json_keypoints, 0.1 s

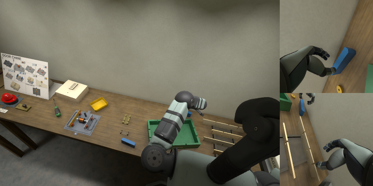R 557 -334 153, 0 0 -100, 86 51 0, 45, tips 12 10 104, 20 68 105, 5 69 105, -8 34 55. L 620 30 89, 6 29 -95, -98 19 0, 37, tips 13 -14 104, 20 -64 105, 5 -63 105, -8 -34 56. Base. Camera -158 238 972, 67 14 -72, 26 -97 5
{"right": {"points": [557.0, -334.3, 272.7, 529.3, -350.4, 152.5, 585.5, -317.3, 152.9], "thumb": [12.3, 10.3, 104.4], "index": [20.0, 67.6, 105.5], "middle": [5.3, 68.5, 105.1], "ring": [-8.2, 34.3, 55.3]}, "left": {"points": [612.1, -5.5, 203.1, 591.9, 35.2, 88.5, 647.3, 24.3, 88.8], "thumb": [12.9, -14.5, 104.2], "index": [19.8, -63.7, 105.2], "middle": [5.4, -63.4, 105.3], "ring": [-8.2, -33.8, 55.8]}, "base": [0.0, 0.0, 0.000]}

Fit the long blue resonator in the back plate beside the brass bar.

{"right": {"points": [557.0, -334.3, 272.8, 529.2, -350.4, 152.7, 585.6, -317.1, 153.0], "thumb": [12.5, 10.4, 104.5], "middle": [5.3, 67.7, 105.6], "ring": [-8.2, 34.3, 55.4]}, "left": {"points": [612.3, -4.7, 198.6, 591.9, 36.0, 84.0, 647.5, 25.1, 84.3], "thumb": [13.1, -14.4, 104.2], "index": [19.6, -63.5, 105.7], "middle": [5.3, -63.6, 105.4], "ring": [-8.2, -34.5, 55.3]}, "base": [-0.1, 0.1, 0.000]}
